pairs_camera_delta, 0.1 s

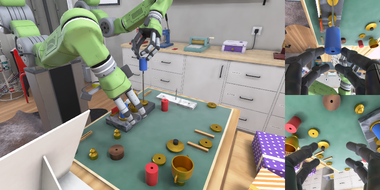R -28 49 499, 41 73 55, -39 -41 83, 53, tips 19 -35 147, 18 35 147, -18 34 146, -18 -35 147. L -4 -162 671, -33 93 -13, 83 23 -50, 29, tips 18 22 147, 18 -22 147, -18 -13 144, -18 13 145. Base. Camera 424, -1 -90 -45

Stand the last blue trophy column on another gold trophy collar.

R: position x=+0 y=+0 z=+0 grip=+1 thumb thumb_x=+0 thumb_y=-1 thumb_z=+0 index index_x=+0 index_y=+0 index_z=+0 middle middle_x=+0 middle_y=+0 middle_z=+0 ring ring_x=+0 ring_y=+1 ring_z=+0 | L: position x=+0 y=+10 z=+6 grip=-15 thumb thumb_x=+0 thumb_y=-7 thumb_z=-2 index index_x=+0 index_y=+10 index_z=-3 middle middle_x=+0 middle_y=+1 middle_z=+0 ring ring_x=+0 ring_y=-2 ring_z=-1 | base forward=+0 left=+0 turn_left=+0.0
